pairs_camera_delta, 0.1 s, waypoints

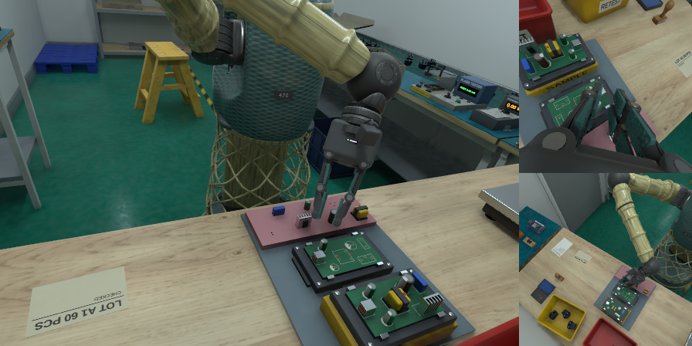R 116 64 526, -32 95 0, -91 -31 28, 22. Camera 441, 11 -82 -56

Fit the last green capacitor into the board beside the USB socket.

position x=-5 y=-34 z=+37 rotation rx=-0.4 ry=-0.5 rz=+0.0 grip=+7
